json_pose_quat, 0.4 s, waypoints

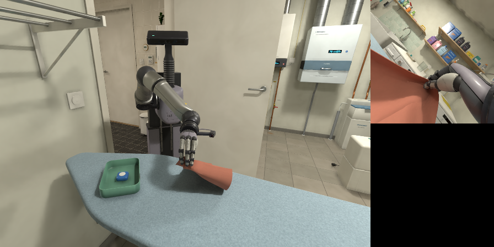R 703 -117 997, 59 -29 -75, 68 -33 66, 0, tips 15 36 106, 17 48 107, 5 43 106, -10 38 102. Camera 1124 -288 1279, -88 33 -33, 34 94 1
{"arm": {"position": [0.703, -0.117, 0.997], "rotation": [0.299, 0.793, 0.497, 0.185], "gripper": 0.000, "thumb": [0.015, 0.036, 0.106], "index": [0.017, 0.048, 0.107], "middle": [0.005, 0.043, 0.106], "ring": [-0.010, 0.038, 0.102]}}

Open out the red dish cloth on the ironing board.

{"arm": {"position": [0.736, -0.153, 0.980], "rotation": [0.318, 0.786, 0.492, 0.197], "thumb": [0.017, 0.074, 0.085], "index": [0.016, 0.023, 0.095], "middle": [0.004, 0.031, 0.099]}}
